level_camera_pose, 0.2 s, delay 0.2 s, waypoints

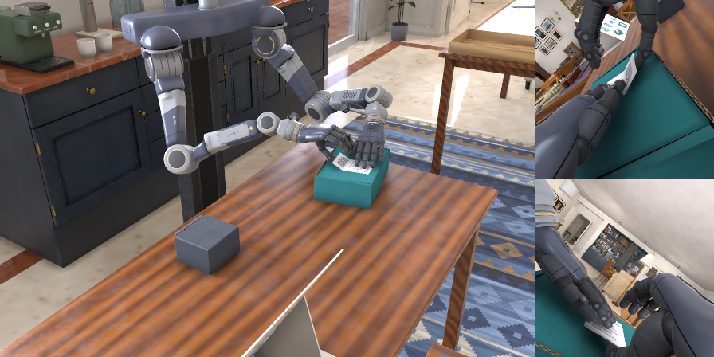R 203 725 1486, 64 72 -26, 67 -69 -27, 50, tips 15 14 125, 21 79 126, 4 80 126, -12 80 121, -27 82 109. L 282 801 1548, -7 96 -27, 28 28 92, 29, tips 55 -104 75, 27 -143 98, 5 -154 101, -18 -145 98, -40 -124 84. Base. Camera 1596, -1 48 88, 100 3 0
R551681621564572474567431473050t500500500i500500500m500500500r500500500l500500500 L570700637493596473528528592029t500500500i500500500m500500500r500500500l500500500 B500500500

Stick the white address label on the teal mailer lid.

R543681624564572474567431473050i500499500 L571702637493597477526524593014t501500500i497503504m496509509r501502502
